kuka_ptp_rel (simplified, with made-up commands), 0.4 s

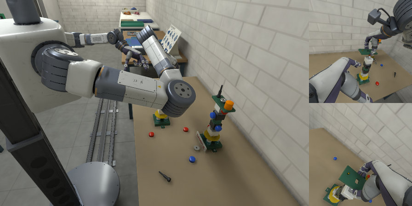R joints 67 38 -59 120 40 -115 85, 530 -173 309, 2 0 -100, 89 -46 2, 45, tips 15 15 124, 23 75 126, 6 75 125, -10 42 56, -22 42 51. L joints 65 46 -68 118 85 -45 47, 453 -4 306, -36 -60 -71, -85 53 -1, 96, tips 15 12 123, 23 -101 126, 7 -106 126, -10 -41 66, -21 -39 59. Torso joints 717. Base. Camera -1 -696 669, 53 61 -59, 77 -64 3

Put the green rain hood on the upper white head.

R: PTP_REL {A1 7.32, A2 2.73, A3 -11.65, A4 1.83, A5 5.26, A6 3.59, A7 10.50}
R: GRIP(30.5)
L: PTP_REL {A1 -0.10, A2 0.04, A3 -0.04, A4 0.01, A5 -0.06, A6 0.09, A7 -0.06}
SET_torso({t1 0.9})
